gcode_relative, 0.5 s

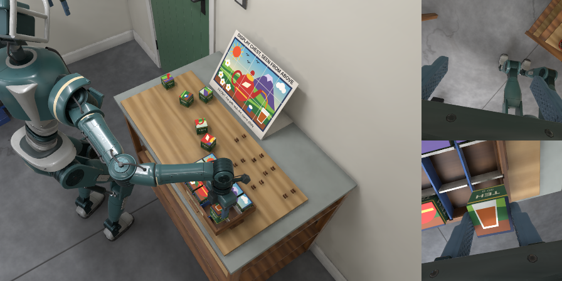R 98 -782 926, -14 -6 -99, -34 -93 10, 47. L 414 358 1104, 0 0 -100, 0 -100 0, 110. Base. Camera -322 -1051 2011, 48 35 -81, 59 -81 0

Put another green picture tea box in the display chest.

T1 G91 G1 X-1.5 Y-1.2 Z-12.9 A0.0 B0.0 C0.0 S42.9
